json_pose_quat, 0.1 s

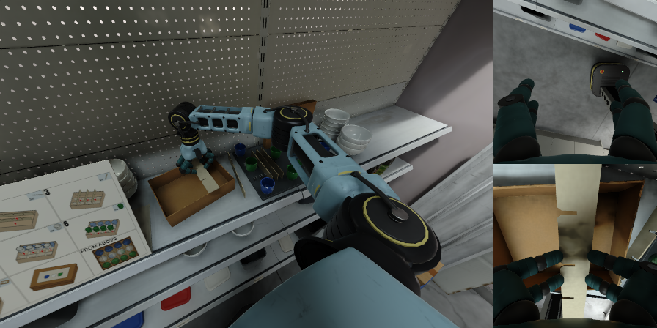R 566 -217 94, 0 0 -100, -8 -100 0, 27, tips 18 -21 109, 19 22 109, -19 21 109, -19 -23 109. L 342 441 124, 0 0 -100, 0 -100 0, 112, tips 19 66 131, 19 -66 131, -19 -66 131, -19 66 131. Base. Head -42 43. Camera 115 -54 544, 54 -49 -69, -67 -74 0
{"right": {"position": [0.566, -0.217, 0.094], "rotation": [0.001, 0.999, -0.042, -0.002], "gripper": 0.027, "thumb": [0.018, -0.021, 0.109], "index": [0.019, 0.022, 0.109], "middle": [-0.019, 0.021, 0.109], "ring": [-0.019, -0.023, 0.109]}, "left": {"position": [0.342, 0.441, 0.124], "rotation": [0.001, 1.000, 0.000, -0.001], "gripper": 0.112, "thumb": [0.019, 0.066, 0.131], "index": [0.019, -0.066, 0.131], "middle": [-0.019, -0.066, 0.131], "ring": [-0.019, 0.066, 0.131]}, "base": [0.000, 0.000, 0.000], "head": [-0.733, 0.756]}

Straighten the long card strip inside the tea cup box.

{"right": {"position": [0.568, -0.223, 0.094], "rotation": [0.002, 0.999, 0.043, -0.002], "gripper": 0.013, "thumb": [0.018, -0.018, 0.107], "index": [0.018, 0.018, 0.107], "middle": [-0.020, 0.016, 0.106], "ring": [-0.020, -0.018, 0.106]}, "left": {"rotation": [0.001, 1.000, 0.000, -0.002]}}
